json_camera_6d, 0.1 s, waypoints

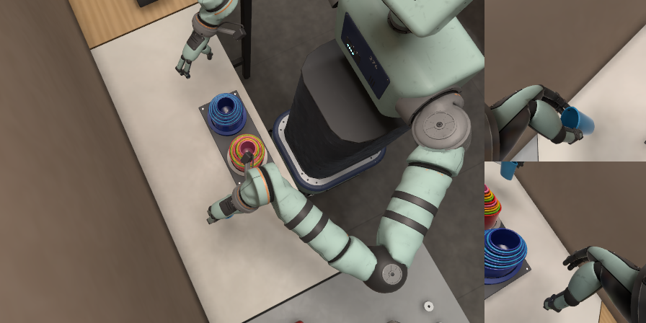R -118 -255 979, 2 23 97, -77 63 -13, 64, tips 12 0 105, 18 78 105, 3 78 105. L -44 119 900, 1 23 97, 88 -46 10, 35, tips 13 -11 105, 17 -59 105, 3 -59 105. Base. Camera 1050, -1 -22 -98
{"right": {"position": [-0.118, -0.255, 0.979], "rotation": [0.643, 0.744, -0.184, -0.766, 0.629, -0.133], "gripper": 0.064, "thumb": [0.012, 0.000, 0.105], "index": [0.018, 0.078, 0.105], "middle": [0.003, 0.078, 0.105]}, "left": {"position": [-0.044, 0.119, 0.900], "rotation": [-0.466, -0.861, 0.205, 0.885, -0.456, 0.098], "gripper": 0.035, "thumb": [0.013, -0.011, 0.105], "index": [0.017, -0.059, 0.105], "middle": [0.003, -0.059, 0.105]}, "base": [0.000, 0.000, 0.000]}

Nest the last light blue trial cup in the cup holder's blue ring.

{"right": {"position": [-0.128, -0.271, 0.983], "rotation": [0.619, 0.764, -0.182, -0.785, 0.606, -0.128], "gripper": 0.065, "thumb": [0.012, 0.001, 0.105], "index": [0.018, 0.078, 0.105], "middle": [0.003, 0.078, 0.105]}, "left": {"position": [-0.046, 0.043, 0.898], "rotation": [-0.329, -0.921, 0.210, 0.944, -0.324, 0.059], "gripper": 0.020, "thumb": [0.014, -0.023, 0.104], "index": [0.017, -0.052, 0.104], "middle": [0.004, -0.056, 0.104]}, "base": [0.000, 0.000, 0.000]}
